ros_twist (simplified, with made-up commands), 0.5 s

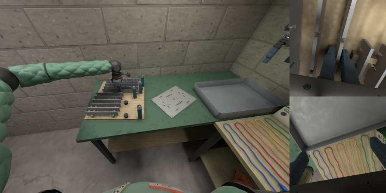R 624 -714 350, 0 0 -100, 0 -100 0, 110. L 770 178 50, 0 0 -100, -100 3 0, 11. Base. Head -2 43. Camera 143 -6 573, 72 -2 -69, -3 -100 0

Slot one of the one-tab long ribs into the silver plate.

right_twist: {linear: {x: 0.001, y: 0.000, z: 0.000}, angular: {x: 0.00, y: 0.00, z: 0.00}}
right_gripper: {position: 0.110}
left_twist: {linear: {x: 0.002, y: 0.001, z: 0.062}, angular: {x: 0.00, y: 0.00, z: 0.00}}
left_gripper: {position: 0.000}
cmd_vel: {linear: {x: 0.000, y: 0.000}, angular: {z: 0.000}}
head: {pan: 0.00, tilt: 0.00}
